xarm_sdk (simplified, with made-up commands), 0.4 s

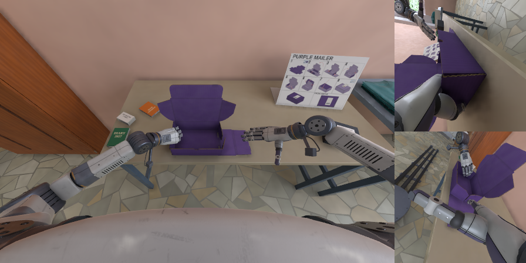R 424 -313 856, 0 0 -100, 37 93 0, 96, tips 123 19 41, 27 143 97, 5 153 102, -18 145 98, -40 123 85. L 517 127 805, 68 3 -74, -6 100 -2, 5, tips 14 -39 123, 21 -59 123, 4 -60 124, -13 -60 122, -27 -62 109. Base. Head 0 54. Camera 123 0 1402, 58 0 -81, 0 -100 0
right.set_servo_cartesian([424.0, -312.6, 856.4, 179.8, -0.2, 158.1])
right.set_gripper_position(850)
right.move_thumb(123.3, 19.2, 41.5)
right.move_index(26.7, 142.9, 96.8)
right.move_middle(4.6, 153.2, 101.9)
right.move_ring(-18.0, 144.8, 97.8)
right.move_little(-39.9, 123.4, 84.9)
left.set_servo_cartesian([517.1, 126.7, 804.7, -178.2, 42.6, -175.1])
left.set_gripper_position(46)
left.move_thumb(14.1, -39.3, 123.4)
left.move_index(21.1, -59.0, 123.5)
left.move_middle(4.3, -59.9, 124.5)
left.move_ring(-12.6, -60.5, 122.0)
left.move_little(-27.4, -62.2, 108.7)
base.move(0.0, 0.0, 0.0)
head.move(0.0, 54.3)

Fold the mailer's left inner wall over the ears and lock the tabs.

right.set_servo_cartesian([416.1, -299.7, 854.6, 182.7, -0.6, 155.5])
right.move_thumb(123.7, 19.0, 40.8)
right.move_index(26.7, 144.2, 96.8)
right.move_middle(5.1, 152.6, 102.5)
right.move_ring(-18.0, 144.8, 96.8)
right.move_little(-40.2, 123.7, 83.4)
left.set_servo_cartesian([517.1, 126.7, 794.8, -177.9, 43.0, -175.0])
left.set_gripper_position(0)
left.move_thumb(14.0, -52.3, 118.4)
left.move_index(21.0, -58.2, 123.7)
left.move_middle(4.5, -55.3, 122.7)
left.move_ring(-12.6, -56.5, 119.9)
left.move_little(-27.6, -61.6, 108.6)
head.move(-0.2, 54.3)
